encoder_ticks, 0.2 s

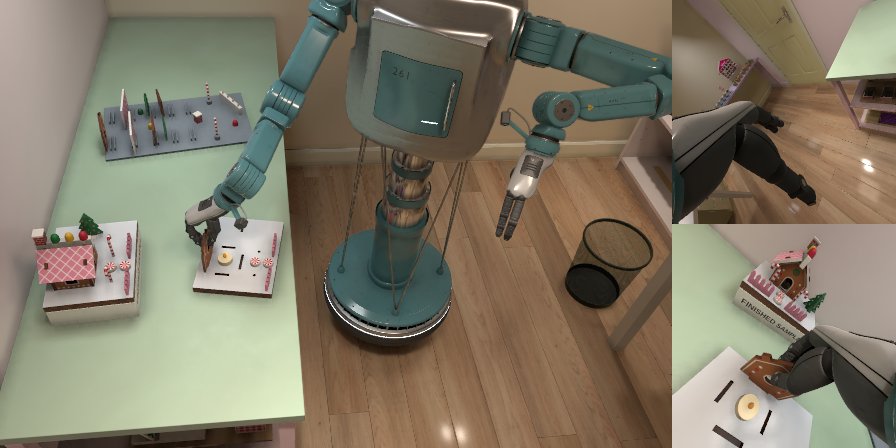R joints 44 13 -22 60 -12 -89 81, 583 -337 88, 0 1 -100, 35 -94 -1, 1, tips 16 39 124, 21 55 125, 5 55 125. L joints 118 78 -113 137 60 -68 65, 412 294 313, 0 0 -100, -100 0 0, 96, tips 15 12 123, 21 -106 124, 4 -106 125. Torso joints 378. Base. Camera 1337 255 1162, -64 -23 -73, -39 92 6
2550,2191,1795,2734,1907,1031,2966,1,16,39,124,21,55,125,5,55,125,3395,2930,757,3602,2733,1272,2793,96,15,12,123,21,-106,124,4,-106,125,378,0,0,2048

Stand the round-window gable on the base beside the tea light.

2550,2190,1795,2727,1907,1037,2968,0,19,64,111,20,39,118,5,46,121,3395,2930,757,3602,2733,1272,2793,96,15,12,123,21,-106,124,4,-106,125,378,0,0,2048
